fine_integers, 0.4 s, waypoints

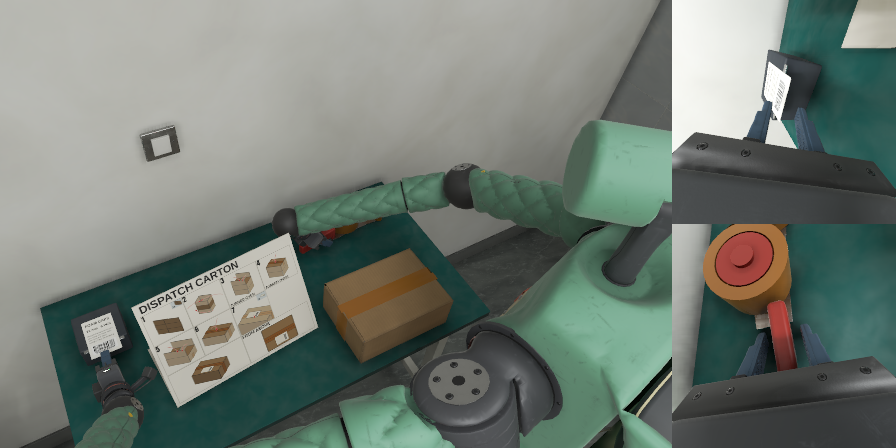R 829 -150 22, -1 -64 -77, -100 2 0, 46. L 807 555 89, 91 -17 -37, -37 7 -93, 33. Base. Camera -6 591 1375, 48 -45 -75, -64 -76 5
82892,-15007,2227,17904,-18367,6552,4592,80693,55467,8861,-13670,16466,-11168,3289,0,0,0

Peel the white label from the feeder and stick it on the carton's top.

82118,-13783,11464,18362,-18058,6602,4592,80719,55440,8880,-13686,16471,-11159,3289,0,-3,1
